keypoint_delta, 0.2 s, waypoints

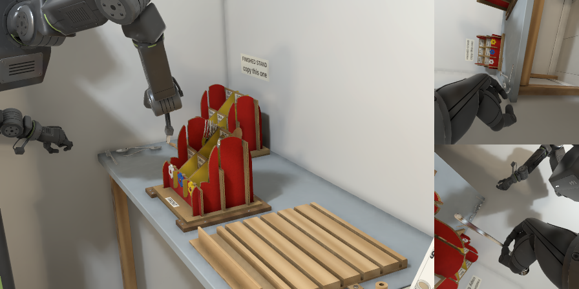R -155 369 1533, 43 27 86, -89 -3 46, 0, tips 15 32 90, 16 44 92, 6 38 53, -8 36 47, -19 36 43. L -542 575 1804, 6 79 61, -99 14 -8, 6, tips 14 -26 91, 15 -53 92, 5 -36 62, -8 -34 55, -18 -33 50. Base. Camera 612, -2 31 95, 100 6 0

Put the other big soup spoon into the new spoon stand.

R523498456530498478534498484t501508496i501493496r500500500l500500500 L500500500495500499504499500t500500500i500500500m500500499r500500499l500500500 B500500500
